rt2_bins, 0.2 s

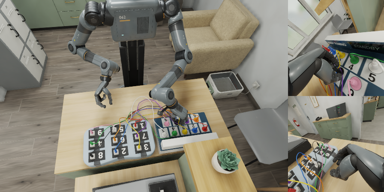R 482 -222 144, 69 32 -65, 30 -94 -15, 24, tips 17 27 124, 25 67 124, 6 67 125, -13 40 67. L 635 172 101, 0 1 -100, -52 -85 -1, 23, tips 17 -27 123, 25 -67 125, 6 -67 125, -13 -40 67. Base. Camera 967 -109 945, -53 12 -84, 18 98 3

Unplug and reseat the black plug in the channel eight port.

0 128 128 128 128 128 128 193 128 128 128 128 128 128 128 128 128 128 128 128 128 128 126 128 128 128 195 128 128 128 128 128 128 128 128 128 128 128 128 128 128 128
